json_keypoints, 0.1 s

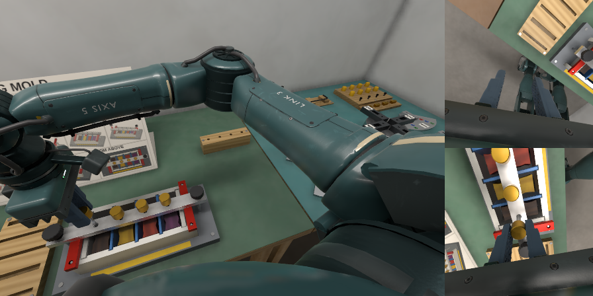R 381 81 137, 0 -1 -100, -97 23 0, 21. L 328 311 242, 0 0 -100, 16 -99 0, 42. Base. Camera 99 -44 470, 61 -39 -69, -53 -85 0
{"right": {"points": [381.8, 82.0, 257.0, 401.1, 76.4, 137.0, 361.6, 85.7, 137.0]}, "left": {"points": [328.0, 310.9, 361.9, 332.7, 280.0, 242.0, 322.7, 341.2, 241.9]}, "base": [0.0, 0.0, 0.000]}

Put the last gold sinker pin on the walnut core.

{"right": {"points": [381.8, 82.0, 250.0, 391.3, 78.7, 130.0, 371.5, 83.4, 130.0]}}
